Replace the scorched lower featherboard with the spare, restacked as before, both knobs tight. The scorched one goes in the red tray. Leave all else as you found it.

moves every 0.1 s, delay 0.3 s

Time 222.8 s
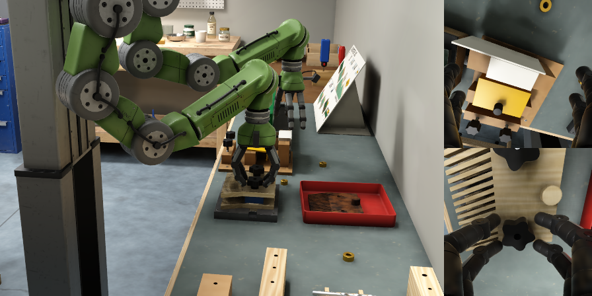C519 R521637583500600499600500496037t518474647i518527647m482526646r482473646e459599545 L552623674500600500520500402126t518574647i518426647m482426647r482574647e483583645

R499500499501444500500
R499500499501444500500
R499499499500445499500
R499499499500445499500
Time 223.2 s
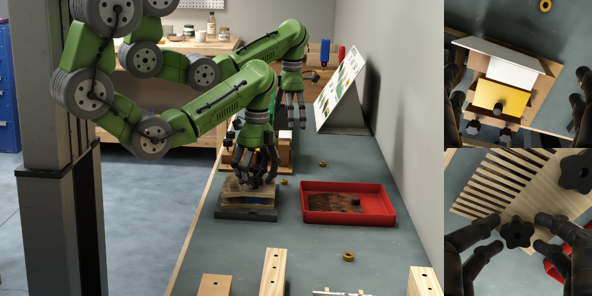C519 R521637583500600499573501568037t518474647i518527647m482526646r482474646e458596545 L552623674500600500520500402126t518574647i518426647m482426647r482574647e483583645

R499500499500444500500
R499499499500444500500
R499499500500444500500
R499499499500444500500
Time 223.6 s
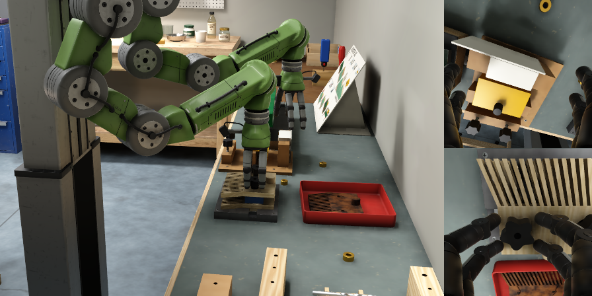C519 R521637583500600500499500600037t518474647i518527647m482526646r482474646e457593544 L552623674500600500520500402126t518574647i518426647m482426647r482574647e483583645

R499500499500444500500
R499499499500444500500
R499499499500444499500
R499499500501444499500
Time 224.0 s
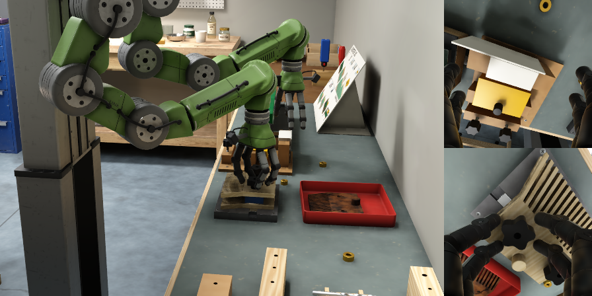C519 R521637583500600500425500566037t518474647i518527647m482526646r482474646e456589544 L552623674500600500520500402126t518574647i518426647m482426647r482574647e483583645

R498500500500444500500
R499499499500444500500
R499499499500444500500
R499500499500445500500e500499500
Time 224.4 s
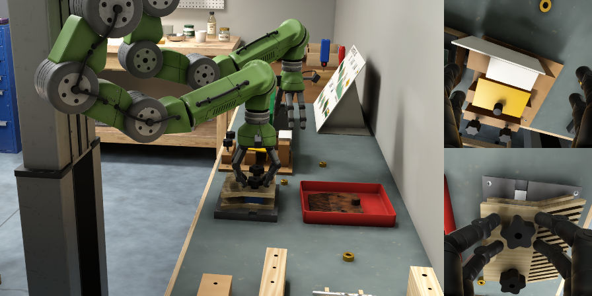C519 R521637583500600500401500488037t518474647i518527647m482526646r482474646e456586543 L552623674500600500520500402126t518574647i518426647m482426647r482574647e483583645

R499500499501444500500e501503500
R499499499501444500500
R499498499500444499500
R499500499500444499500
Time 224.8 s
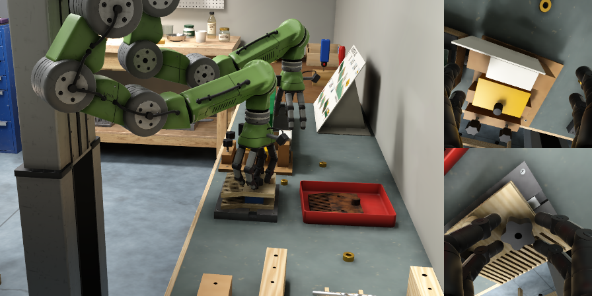C519 R521637583499600500442499419037t518474647i518527647m482526646r482474646e456583543 L552623674500600500520500402126t518574647i518426647m482426647r482574647e483583645

R498500499500444500500
R499499499500448500500
R499499500500467500500
hold
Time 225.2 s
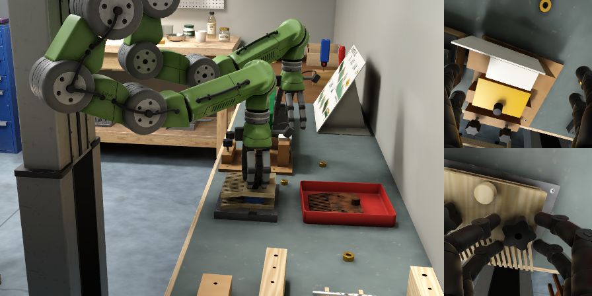C519 R521637583500600500522500402037t518474647i518527647m482526646r482474646e456581543 L552623674500600500520500402126t518574647i518426647m482426647r482574647e483583645

hold
hold
R499500499t500506500i500494500m500495500r500505500
Rt500512500i500488500m500489500r500511500
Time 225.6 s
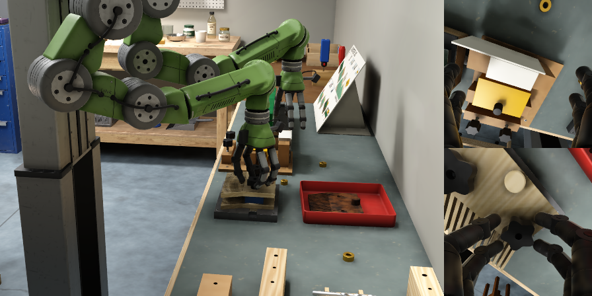C519 R521637583500600499566500425037t518474647i518527647m482526646r482474646e456579543 L552623674500600500520500402126t518574647i518426647m482426647r482574647e483583645

Ri500488500m500488500r500511500e501506500 Le500499500
R499499499500501500500t500508497i500488496m500489497r500511497
Rt500517492i500475488m500474489r500525489
R499499500500503500500t500515493i500478490m500478490r500521491
R499498500500512500500t500513495i500483493m500483493r500518493
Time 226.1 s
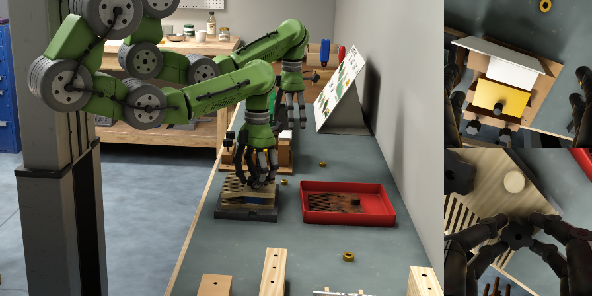C519 R521637583500600499566500424018t518483647i518518647m482519647r482482647e456580543 L552623674500600500520500402126t518574647i518426647m482426647r482574647e483583645

R499498499500523500500t500513495i500483493m500483493r500518492
R499498499500538499500
R499499499500550499500t500511496i500484494m500485494r500516493
R499499499500555500500
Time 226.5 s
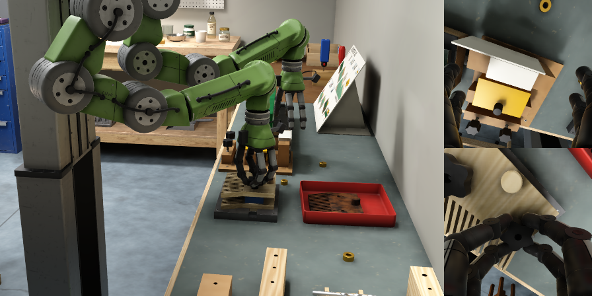C519 R521638583499600499559500419009t518487645i518512645m482513645r482487645e456581543 L552623674500600500520500402126t518574647i518426647m482426647r482574647e483583645

R499499499500556500500t500512495i500483493m500484493r500517493
R499499499500556500500
R499499499500556500500
R499499499500556500500t499510496i500486494m500487495r500514494
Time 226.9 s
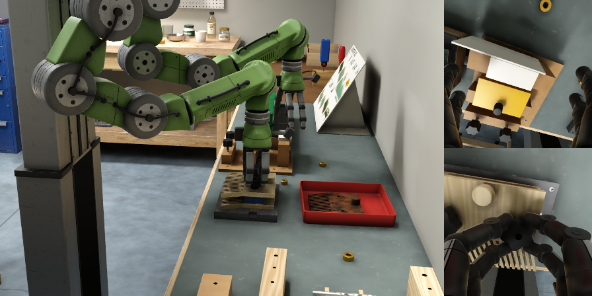C519 R521638583499600500496500400009t519487646i518513646m482513645r482487645e456585543 L552623674500600500520500402126t518574647i518426647m482426647r482574647e483583645

R499499499500556500500t499509497i500487495m500488496r500513495
R499499500500556500500t500508497i500489496m500489496r500512495
R498499500500556500500t500507497i500490496m500490496r500510496
R498499500500556500500t500506497i500491496m500491496r500509496
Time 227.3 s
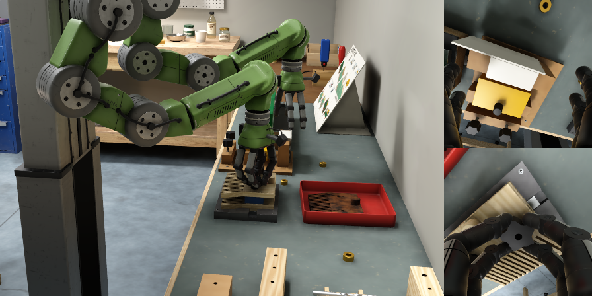C519 R521638583499600500423500436009t519487646i518513646m482513645r482487645e456589543 L552623674500600500520500402126t518574647i518426647m482426647r482574647e483583645

R499499500500556500500i500492497m500493497r500507497
R499499500500556500500t500505498i500493498m500494498
R499499500500556500500t500507497i500491497m500492497r500509496
R499499500500556500500t500508497i500489496m500490497r500511496
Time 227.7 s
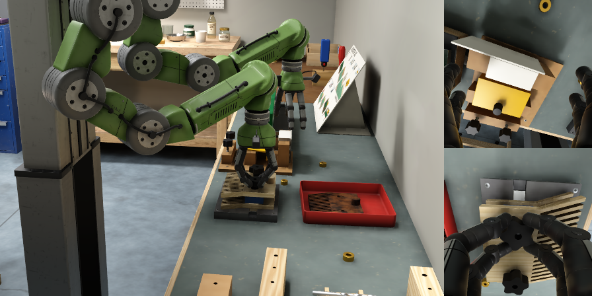C519 R521638583500600500401500514010t519487646i518513646m482514646r482487646e457594544 L552623673500600500520500402126t518574647i518426647m482426647r482574647e483583645

R499499500500556500500m500490496r500511495e501504501
R499499500500556500500t499509496m500489496r500512495
R499499500500556500500t499509497m500490497e501500501
R499499500500556500500e501499500
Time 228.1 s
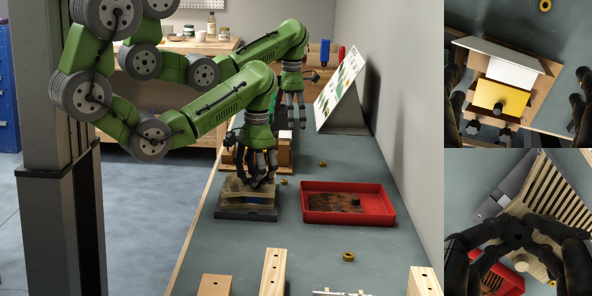C519 R521638583500600500445500583010t519487646i518513646m482514646r482487646e458598544 L552623674500600500520500402126t518574647i518426647m482426647r482574647e483583645

R499499500501556500500t500508497i500490496m501491497r500511496e501499500
R499499500500556500500t500507497i501492497m501492497r501510496e500500500
R499500500500556500500i501493498m501494498r501508497e501499500
R499500500500556500500t500506498i501494498m501495498r501507497e501500500
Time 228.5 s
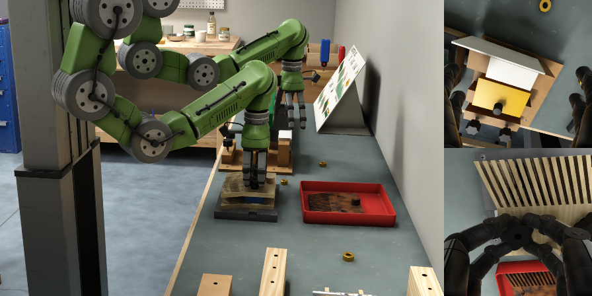C519 R521638583500600500524500597010t518486646i518513646m482513646r482487646e458598545 L552623674500600500520500402126t518574647i518426647m482426647r482574647e483582645

R499499499500556500500t500505498i501495499r501507498
R499499499500556500500m501496498
R499500500500553500500i501495498m501495498r501506498
R499500500500533500500i501495498r501506498
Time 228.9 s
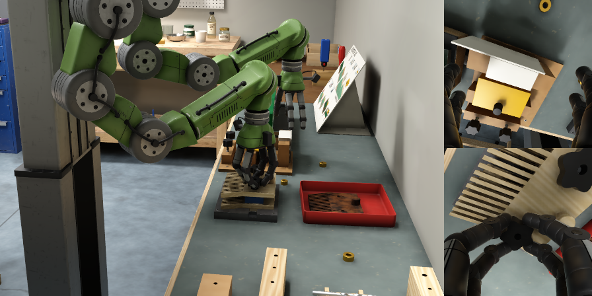C519 R521638583500600500588500547010t519486646i518513646m482514646r482486646e458598545 L552623674500600500520500402126t518574647i518426647m482426647r482574647e483582645

R499499499500512500500i501496498m501496499
Ri501495498
Ri501495499m501496499r501505498
Rt500503499i501497499m501498499r501503499
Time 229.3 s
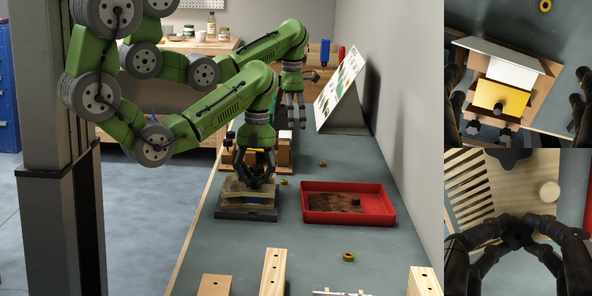C519 R521638583500600499598500479011t519486646i518513646m482514646r482486646e459601545 L552623674500600500520500402126t518574647i518426647m482426647r482574647e483582645

Rt500501500i500499500m500499500r500501500
Rt500499500i500501500m500501500r500499500
R499500500500499499500t500499500i500501500m500501500r500499500
Rt500498500i500502500m500502500r500498500
R499499499500499500500t500497500i500503500m500504500r500498500
R499499499500497500500t500494500i500507500m500507500r500494500
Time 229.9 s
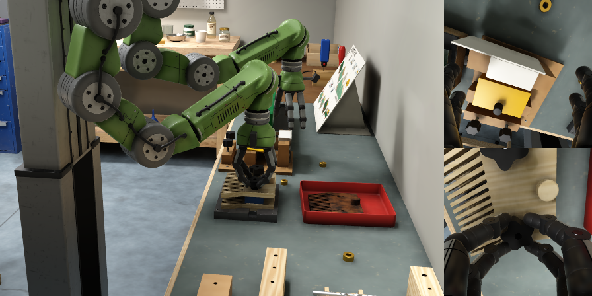C519 R521637583500600499597500478012t519486647i518514647m482515646r482486646e459601545 L552623674500600500520500402126t518574647i518426647m482426647r482574647e483582645

R500500500500488500500t500491500i500513500m500513500r500490500e499495499 Le500501500
R500500500500477500500t500492500i500515500m500514500
R499499499500462500500i500509500m500512500
R498500498500450500500i500502500m500502500
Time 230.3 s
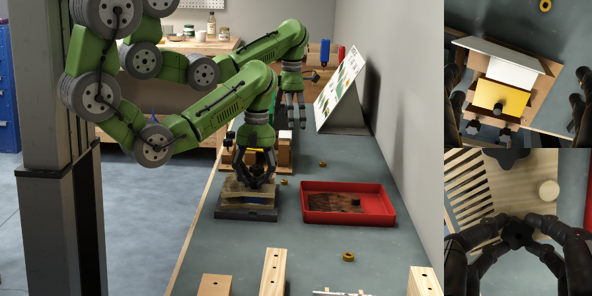C519 R521638583500600499598500480018t519482647i518516646m482517646r482483646e459601545 L552623674500600500520500402126t518574647i518426647m482426647r482574647e483582645

R498499499501445500500i500498500m500498500
R498499499501445500500
R499499499500445500500m500497500
R499500499500444500500
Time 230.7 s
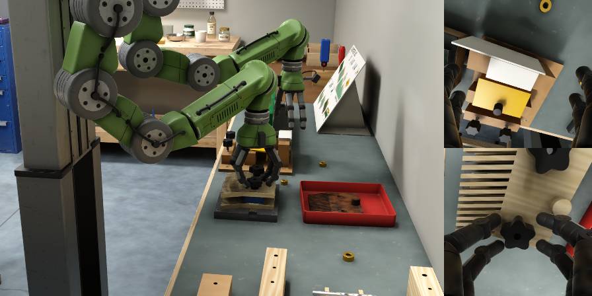C519 R521638583500600499595500533038t519474647i518529646m482530646r482474646e458598545 L552623674500600500520500402126t518574647i518426647m482426647r482574647e483583645

R499500500500444500500
R499499500500444500500m500500501
R499499499500444500500
R499499499500444499500
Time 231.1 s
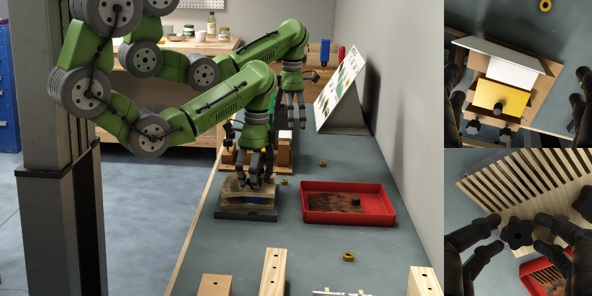C519 R521638583500600500540500592036t519474647i518526646m482526646r482474646e457595544 L552623674500600500520500402126t518574647i518426647m482426647r482574647e483583645

R499500499500444499500
R499500499500444500500
R499500499500444500500
R499499499500445500500
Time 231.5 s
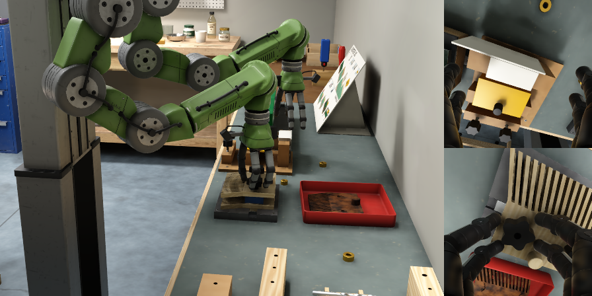C519 R521638583500600500458500591036t519474647i518526646m482526647r482474646e457592544 L552623674500600500520500402126t518574647i518426647m482426647r482574647e483583645

R499499499500445500500
R499499499500444500500
R499500499500444500500
R499500499500444500500
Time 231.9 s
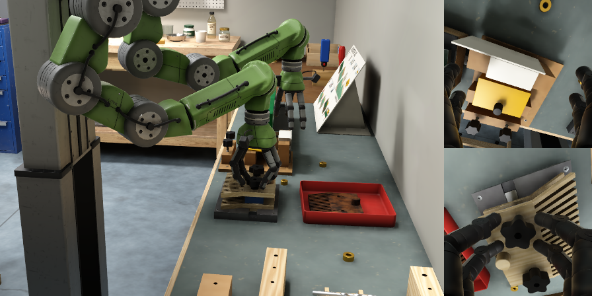C519 R521638583500600500405500530036t519474647i518526646m482526647r482474646e456588543 L552623674500600500520500402126t518574647i518426647m482426647r482574647e483583645

R499499500501444500500
R499499499501444500500e500501500
R499499499500444499500
R499499499500444499500e500501500
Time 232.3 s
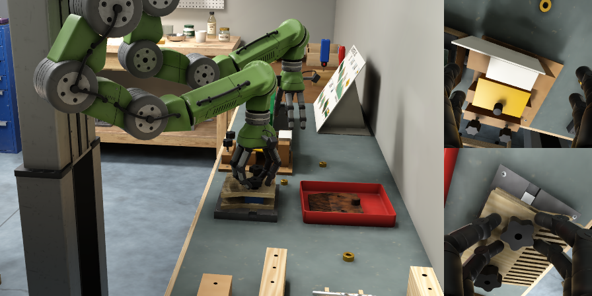C519 R521638583499600500414499449036t519474647i518526646m482526647r482474646e456584543 L552623674500600500520500402126t518574647i518426647m482426647r482574647e483583645

R499499499500444500500e501501500
R498500499500444500500
R499499500500444500500
R499500499500448500500
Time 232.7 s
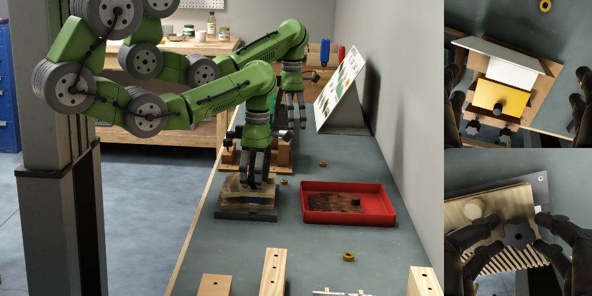C519 R521637583500600500480500402036t519474647i518526646m482526647r482474646e456584543 L552623674500600500520500402126t518574647i518426647m482426647r482574647e483583645

R498500499500467500500
hold
hold
hold
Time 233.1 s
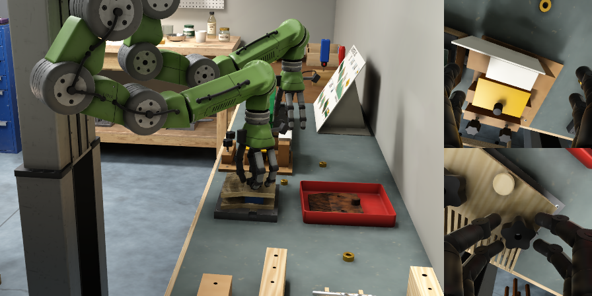C519 R521638583500600499558499418036t519474647i518526646m482526647r482474646e456582543 L552623674500600500520500402126t518574647i518426647m482426647r482574647e483583645

R499499499501497500500t500506500i500495501m500494500r500505500
R499499499501494500500t500511500i500490501m500488500r500511500
R499500499500496500500t500511500i500489500r500511500
Rt500507498i500489497m500489497r500510497
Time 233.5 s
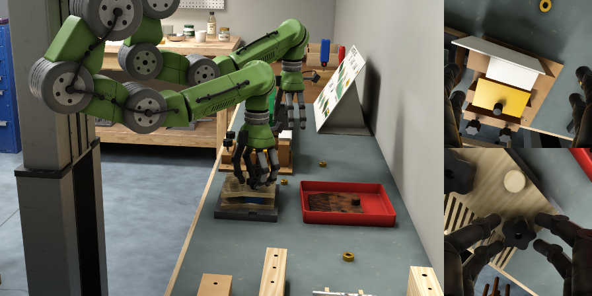C519 R521638583500600499566499425036t519474647i518526646m482526647r482474646e455581543 L552623674500600500520500402126t518574647i518426647m482426647r482574647e483583645

Rt500517493i500476489m500476489r500524490e503510502
R499499499500505500500t500522489i500470484m500469483r500531484
R499499500500523500500t499519491i500473487m500472486r500526487
R499498500500542500500
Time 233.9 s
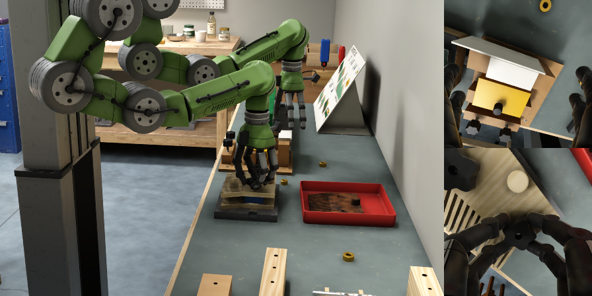C519 R521638583500600500570500428016t519484647i518516646m482516647r482483646e455581543 L552623674500600500520500402126t518574647i518426647m482426647r482574647e483583645

R499498500500552500500t498512495i500478490m500477489r500522490
R499498501500556499500t499510496i500482492m500481491r500518492
R499498501500556499500t499508496i500484493m500483492r500516493
R499498500500556500500t499506497i500487494m500486494r500513495
